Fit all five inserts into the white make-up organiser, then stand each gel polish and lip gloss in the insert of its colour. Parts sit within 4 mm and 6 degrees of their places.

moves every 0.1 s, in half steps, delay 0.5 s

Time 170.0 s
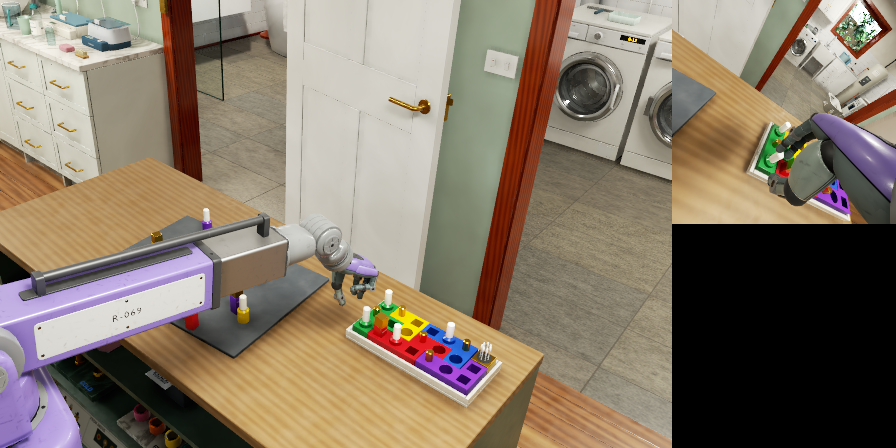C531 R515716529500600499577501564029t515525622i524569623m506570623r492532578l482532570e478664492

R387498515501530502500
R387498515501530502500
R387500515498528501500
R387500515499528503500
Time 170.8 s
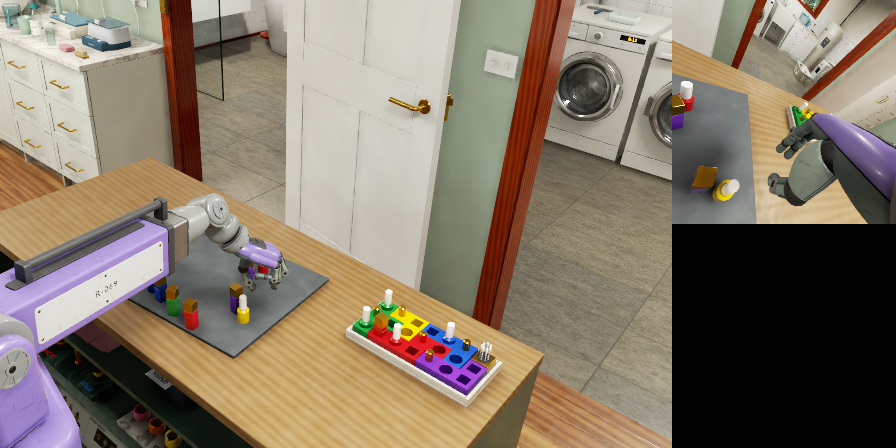C531 R468716536501600500596500526029t515525622i524569623m506570623r492532578l482532570e431663502

R393502516499528503500
R402508515499526503500
R424516512499520503500
R454520507499510503500
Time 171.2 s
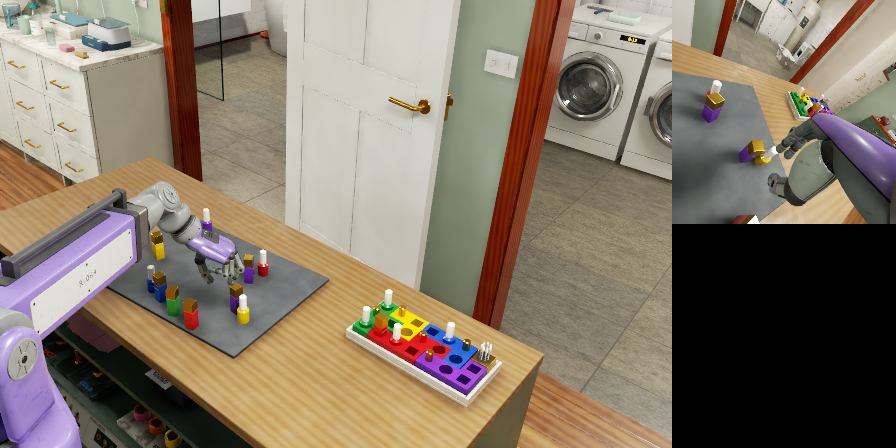C531 R444716539501600500600499505029t515525622i524569623m506570623r492532578l482532570e411663509

R479518502498504504500
hold
hold
R502498499501500502500
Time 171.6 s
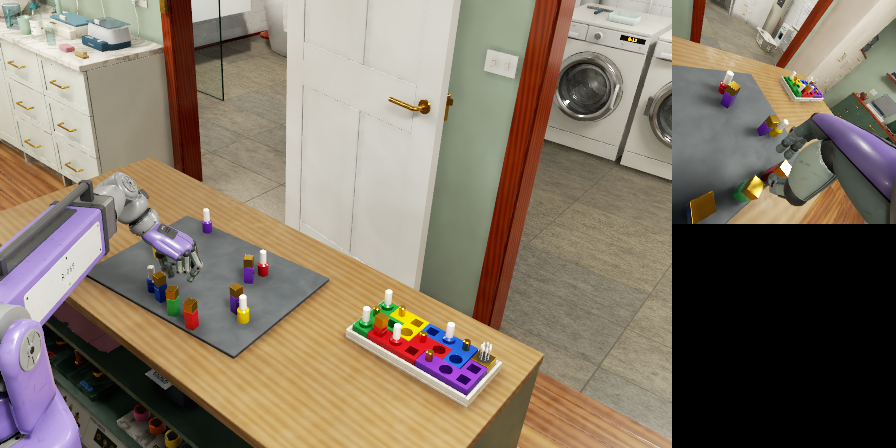C531 R424718542501600501599499487029t515525622i524569623m506570623r492532578l482532570e394665517

hold
R502500499
R503512501500502500500
R503528501
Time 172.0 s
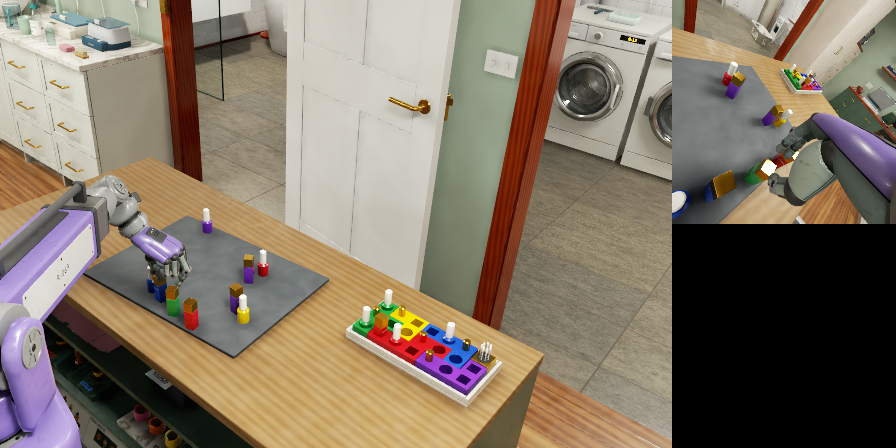C531 R421720543500600500599500485029t515525622i524569623m506570623r492532578l482532570e393667518

R501542502500502500500
R500548500
R500540500
R502526499
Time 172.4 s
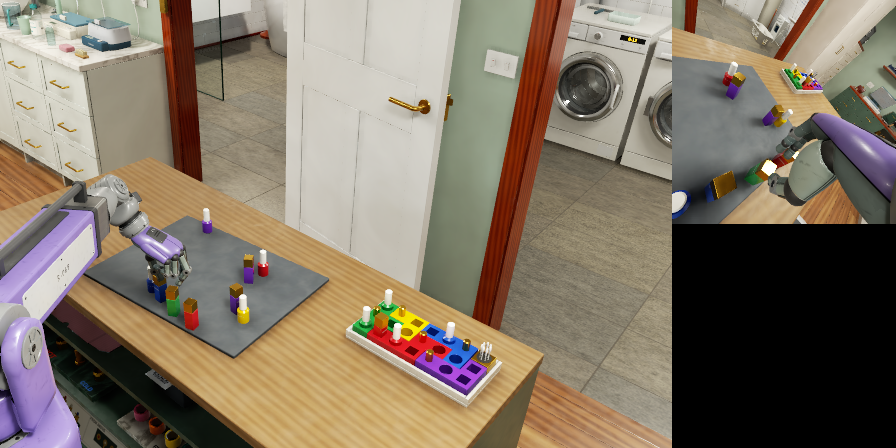C531 R422721543500600500599500485029t515525622i524569623m506570623r492532578l482532570e393667518

R502512499
hold
hold
R501498497
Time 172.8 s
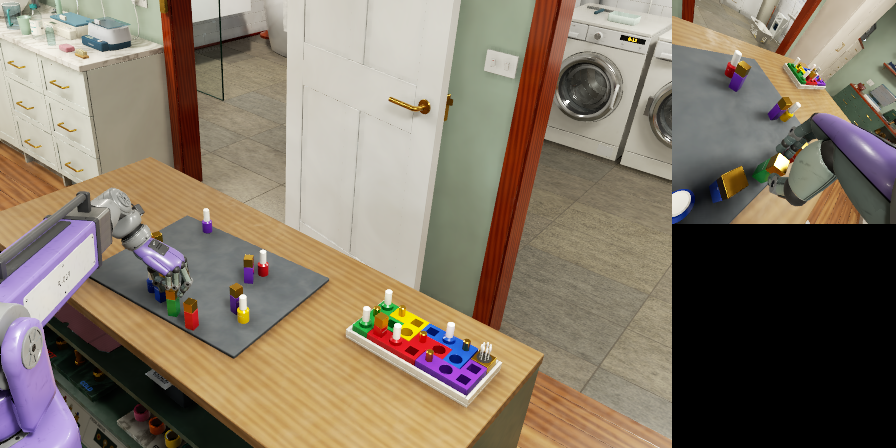C531 R422730544500600500599500484029t515525622i524569623m506570623r492532578l482532570e393675519

hold
hold
R502500499
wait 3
Rt500504500i500498500m500496500
Rt500505500i500497500m500495500
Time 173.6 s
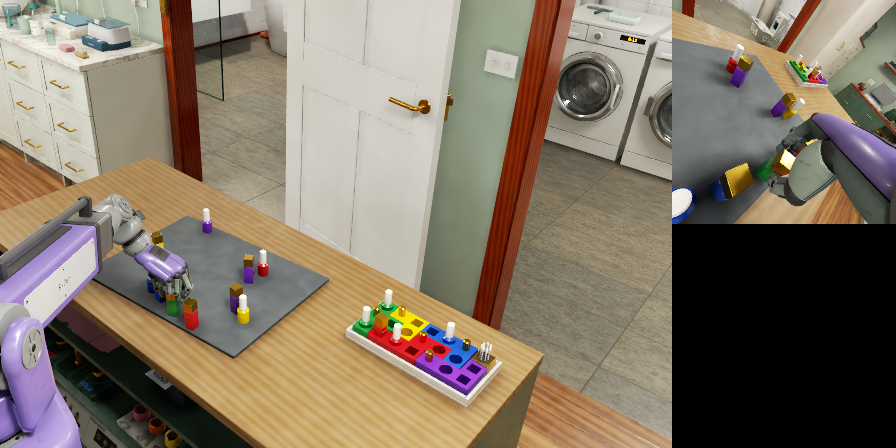C531 R422732543500600500599500484029t515525622i524569623m506570623r492532578l482532570e393677519

Rt500505500i500497500m500495500
Rt500505500i500497500m500495500
Rt500505500i500497500m500495500
Rt500499500i500496500m500500499
Rt500504499i500499500m500497499
Rt501510496i500498499m500495498r500499498l501500499
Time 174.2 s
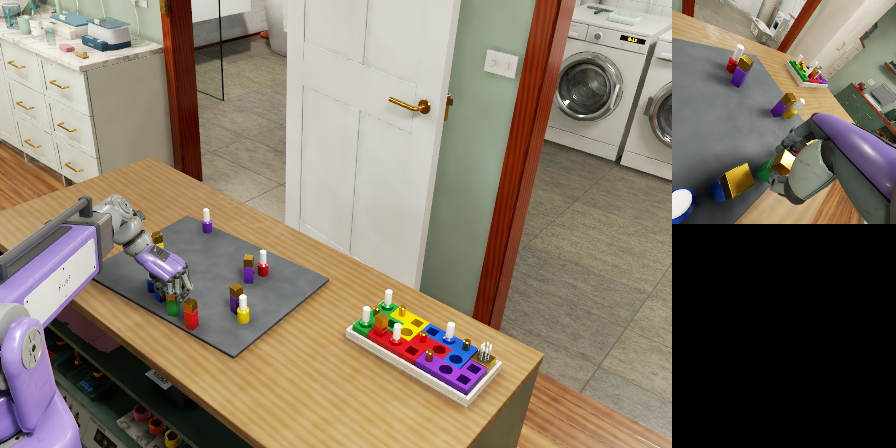C531 R422732544500600500599500484022t515529622i524567623m506566623r492532578l482532570e393677519

Rt502516495i499496499m499492498r500499496l501499496
Rt502517494i499494499m499491497l502499496
R503490498t501515495i499493499r500499496l502499496
R503478498i499492498r500499496l501500496
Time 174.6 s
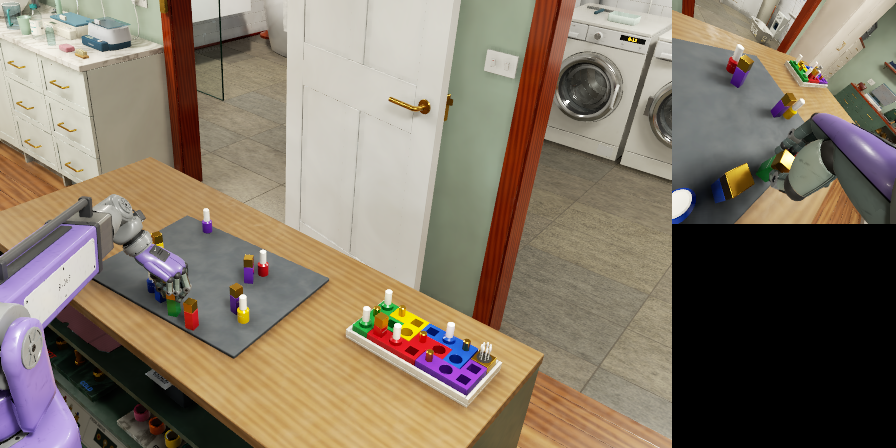C531 R422732544500600500599500484020t515529623i524565623m507564623r492532578l482532570e393677519

R509458496500502500500r500499496l501499496
R521438496500504500500i499493498r500499496l501499496
R544430494500506500500r500499496l501500496
R568432493500508500500r500499496
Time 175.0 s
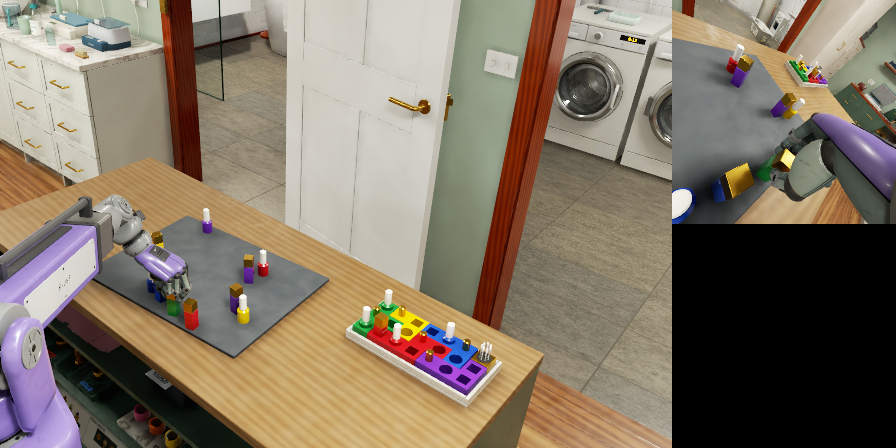C531 R422732544500600500599500484017t516532622i524565623m506564623r492531575l483531566e393676519

R587444490500510500500r500499496
R597462491502510499500r500500496l500500498
R604476491502512499500
R604486491500512500500
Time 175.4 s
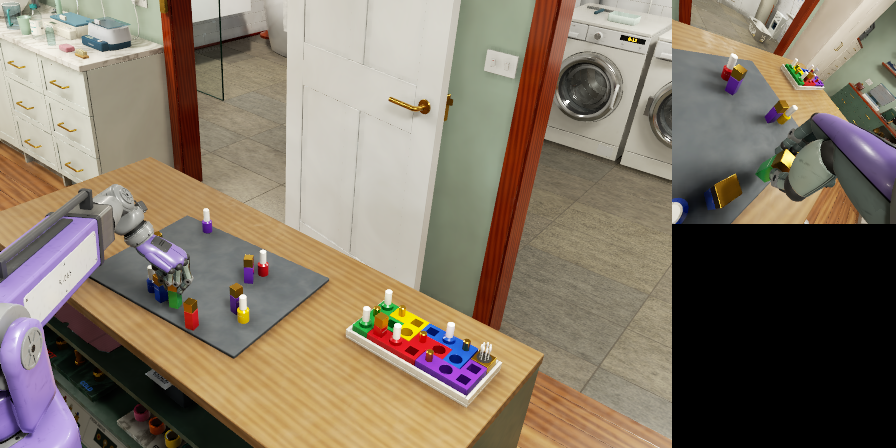C531 R425722543500600500598500482017t515532622i523565623m506563623r492529570l484530561e397667519

R606492490499512498500r500500497
R606496490501512497500
R606498490501512497500
R606498490502512499500
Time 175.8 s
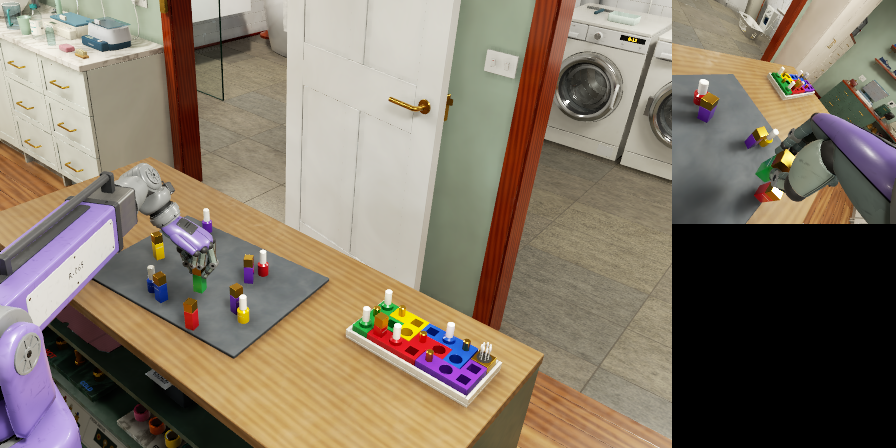C531 R443712542499600500597501475017t515532622i523565623m506563623r492529566l484531557e413660520

R607498491500512500500
R606498490499512498500
R606498490501512497500
R606498490501512497500
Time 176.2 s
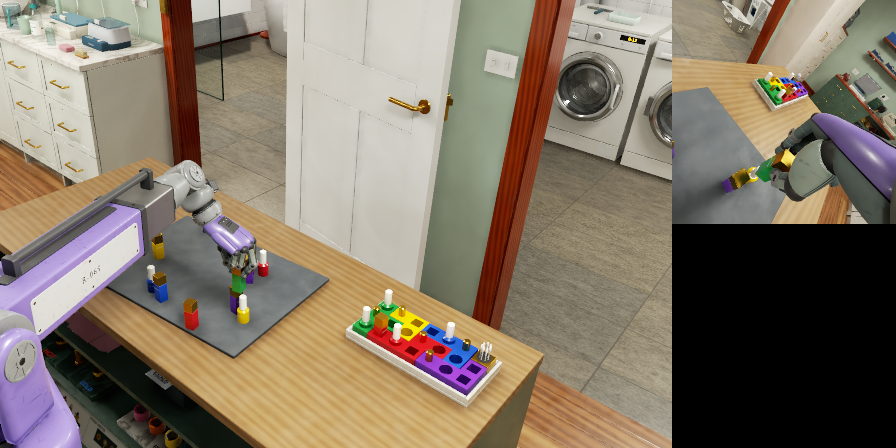C531 R466711540499600500594501467017t515532622i523565623m506563623r492529565l483530556e432659522

R606496490502512499500
R606496490500512500500
R603498489499512498500
R604498491501512497500
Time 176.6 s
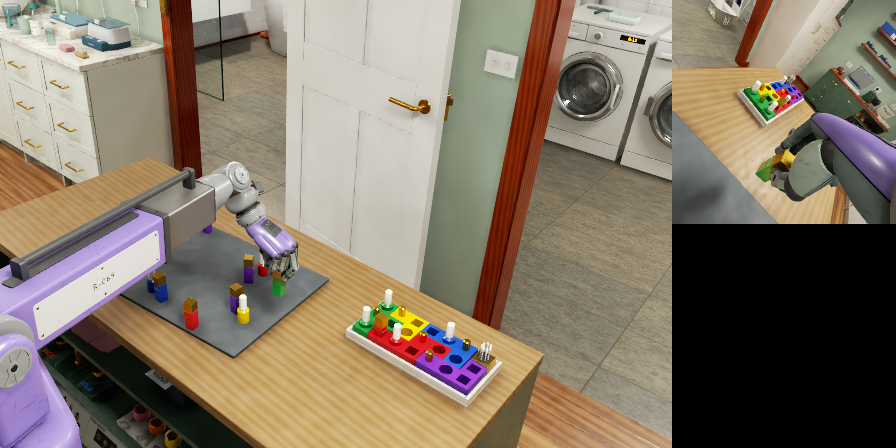C531 R488711538499600500591501459017t515532622i523565623m506563623r492529564l483530556e452659524

R606498490502512499500
R606496490502512499500t500514495m500491496
R599498490499512498500
R589498489499510498500
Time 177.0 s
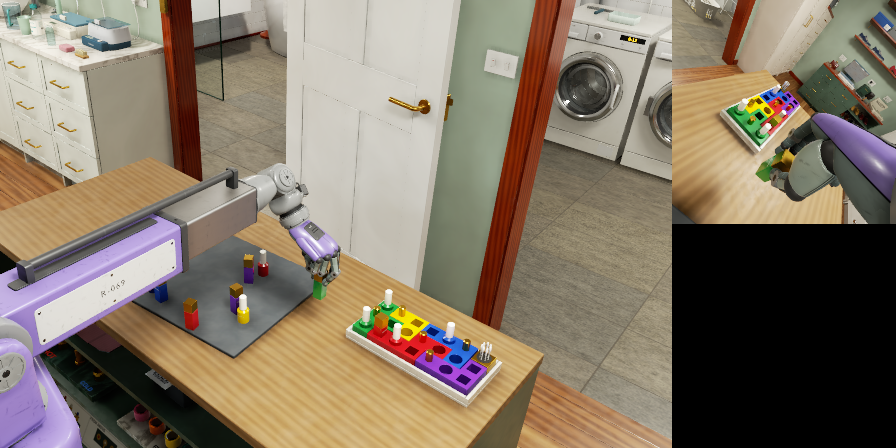C531 R510710536499600500587501451017t515532622i523565623m506563623r492529564l483530556e473659526

R568498491502508499500
R546496493
R526496495
R508498497499502498500
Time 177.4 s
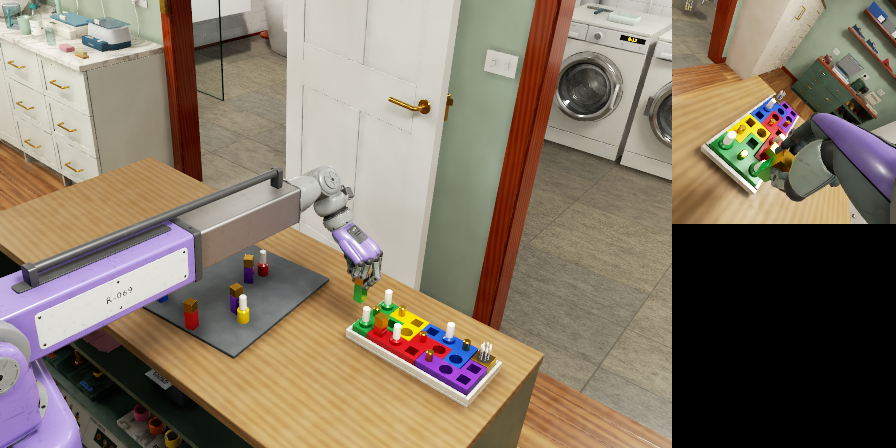C531 R533710535499600501582501443017t515532622i523565623m506563623r492529564l483530556e494659528

R501498497
hold
hold
hold
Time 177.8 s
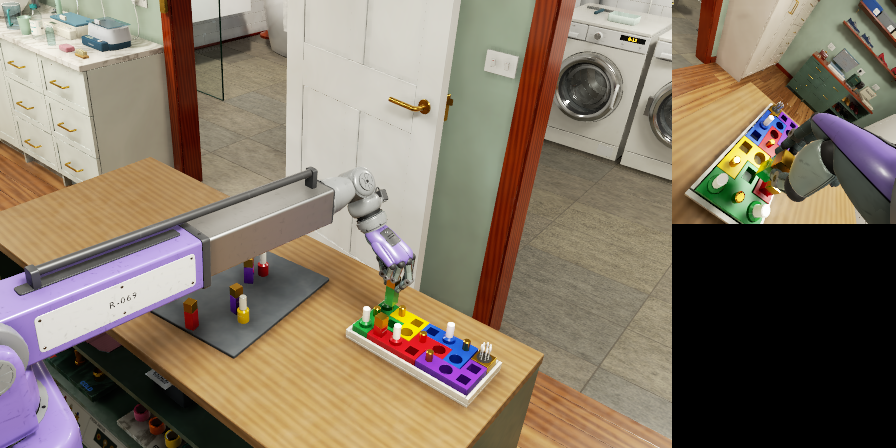C531 R546710534499600501580501439017t515532622i523565623m507563623r492529564l483530556e505659529

hold
R497498499
hold
hold
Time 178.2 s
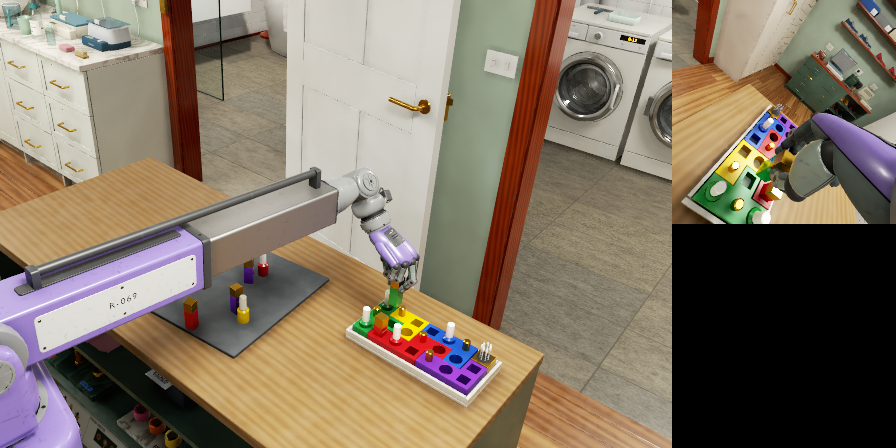C531 R546710533500600500579500439017t515532622i523565623m507563623r492529564l483530556e505659529

hold
R499504498501496502500
R498516501502492503500
R498538501
R498554501
R497554499
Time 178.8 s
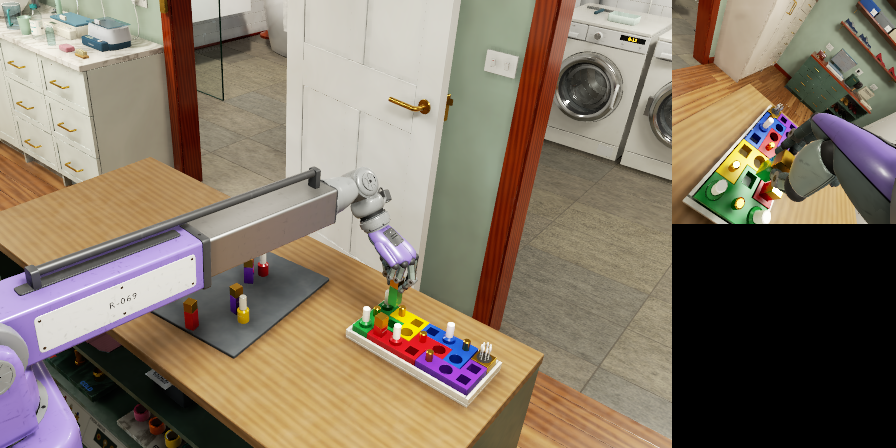C531 R546710534500600500579500439017t515532622i523565623m507563623r492529564l483530556e504659529

R499546498
R499536498
R499532496
R499526496
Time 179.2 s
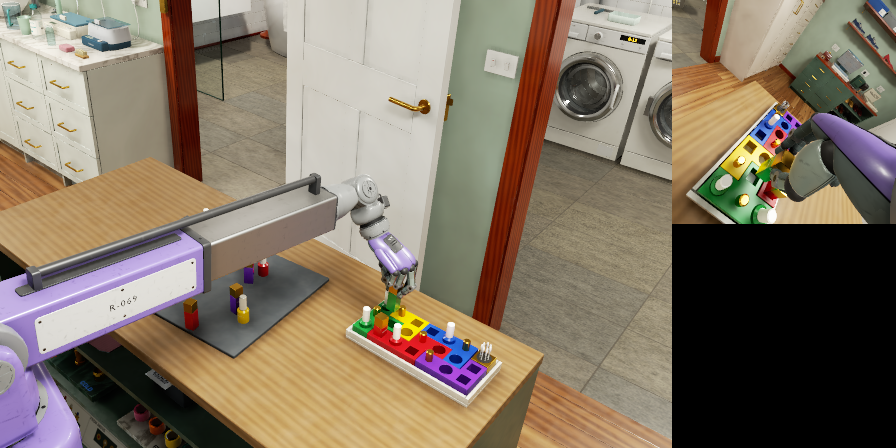C531 R546718534498600501581502441017t515532622i523565623m507563623r492529564l483530556e505665529

R499520498
R499510498
R499502498
hold
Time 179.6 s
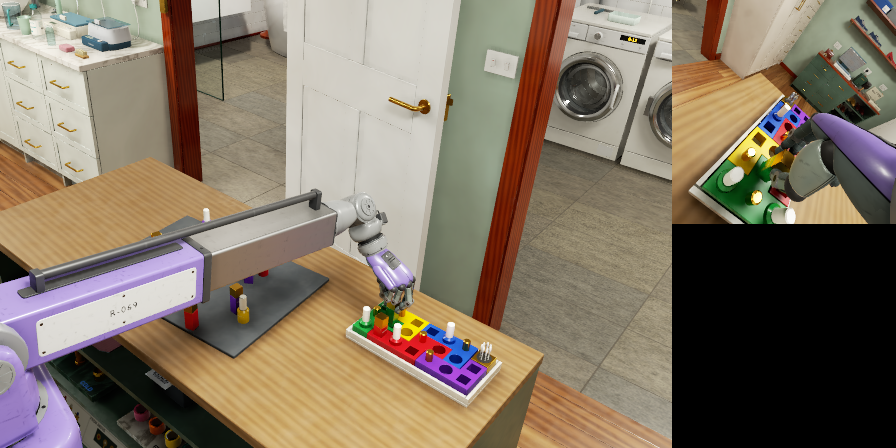C531 R546727534498600501581502441017t515532622i523564623m507563623r492529564l483530556e504673529

hold
Rt500511496i500496499m499493497
Rt500504499i500499500m500498499r500500499
Rt500499500i500501500m500501500r500500501
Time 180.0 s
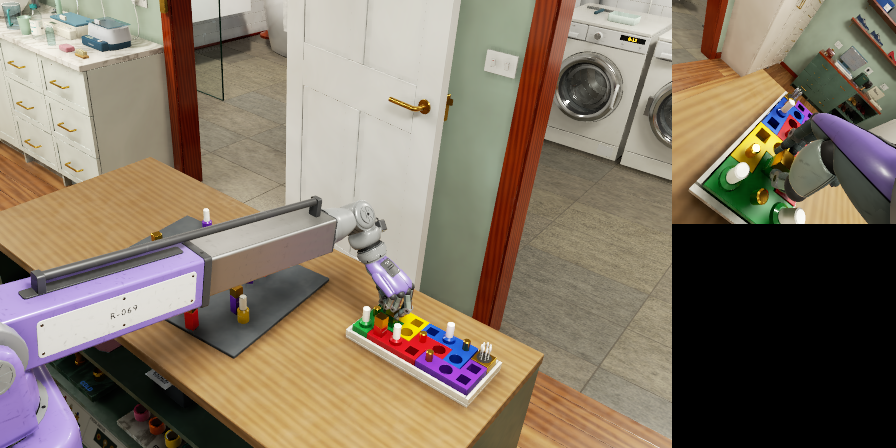C531 R546730534498600501581502441017t515532622i523564623m507563623r492529564l483530556e504676529

Rr499500500
Ri500501500m500501500r500500499
Rt500499500i500501500r500500499
Rt500497500i500503500m500503500
Rt500495500i500505500m500505500r500500503l500500502
Rr499501505l499500508
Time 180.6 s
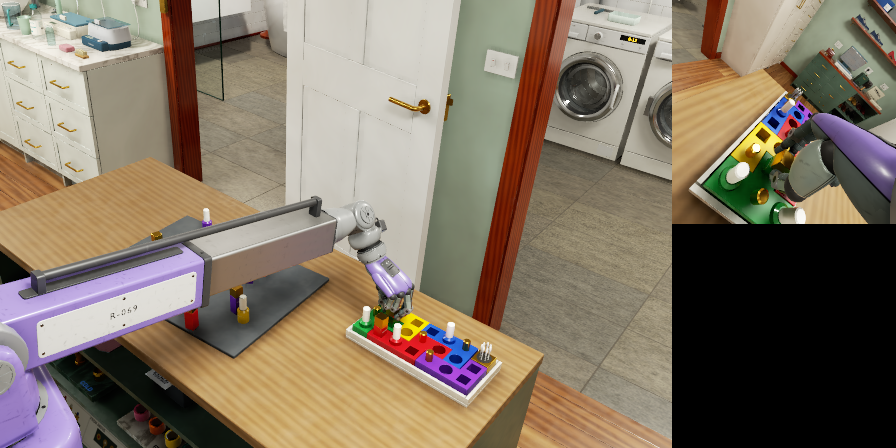C531 R546730534498600501581502441021t515530622i524566623m506565623r492529565l483530557e504676529

Ri500502500r499501505l499500507
R499496498i500499500l499502509
R499482498r500501503l500502507
R499468498r500501503
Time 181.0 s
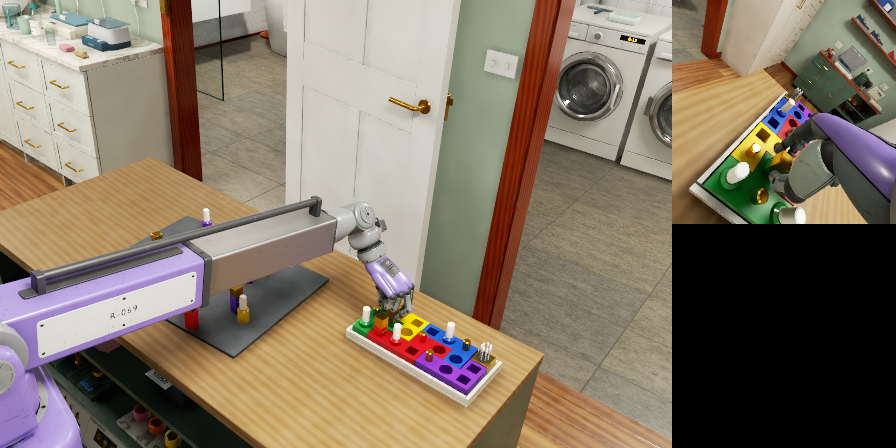C531 R546730534498600501581502441027t515527622i524569623m506568623r492529566l483530557e504676529

R498452497r500501503l501501504
R493446497r500501503
R469456497500498500500
R442474496500496500500r499500502
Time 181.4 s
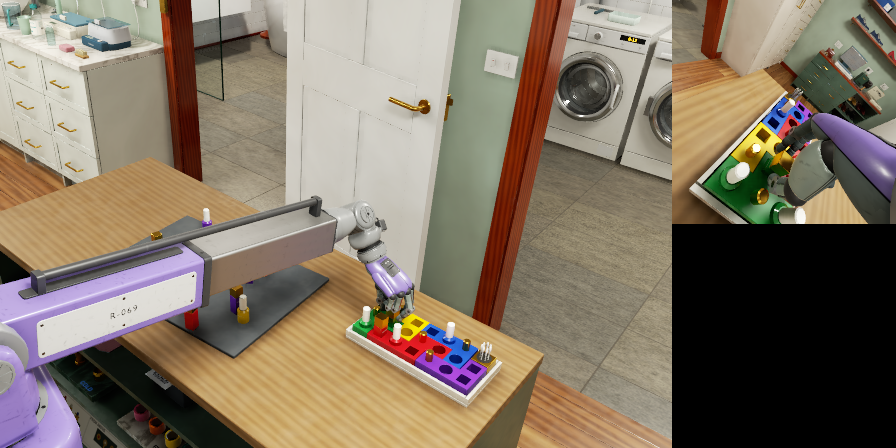C531 R546729535498600501581502441031t515525622i524570623m507570623r492530573l482531566e504675529

R416486496500496500500
R398494495500494500500
R391498495500494500500
R389498495500494500500
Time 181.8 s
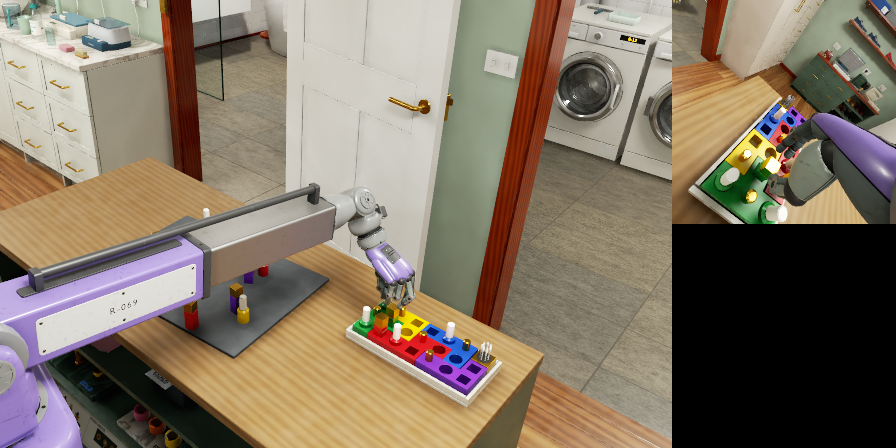C531 R543720534498600501581502442030t515525622i524570623m507570623r492531577l482532570e502667529

R389498495500494500500
R390498497500494500500
R391498495500494500500
R391498495498494501500
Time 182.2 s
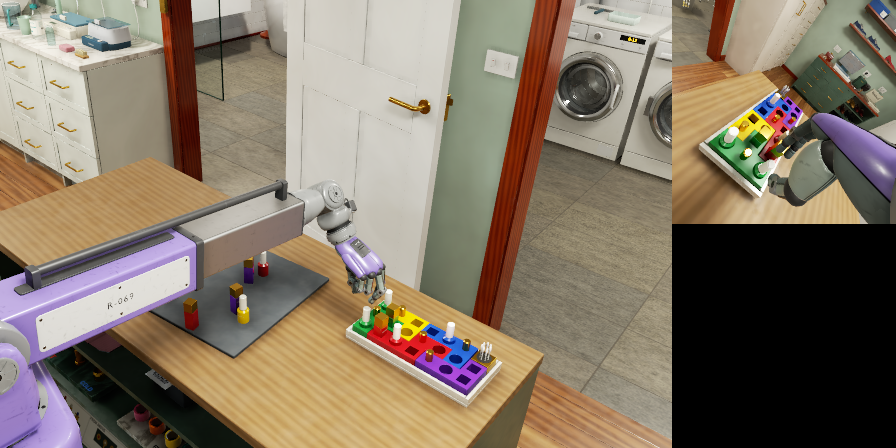C531 R523718534499600501584501445030t515525622i524570623m507570623r491531579l482532570e483665526

R391500495499494503500
R390500497501494502500
R389498495500494500500
R389498495498494501500
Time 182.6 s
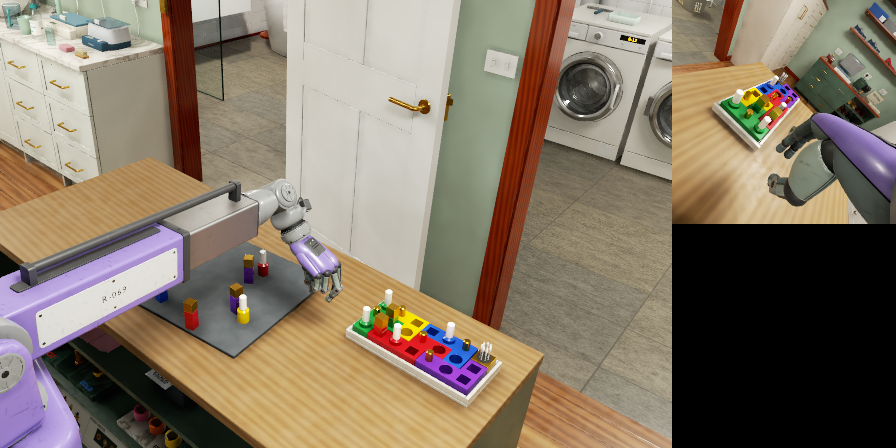C531 R500718534500600501586501449030t515525622i524570623m507570623r491531579l482532570e461665523

R390498497498494501500
R390498497501494502500
R390498497501494502500
R391500495498494501500
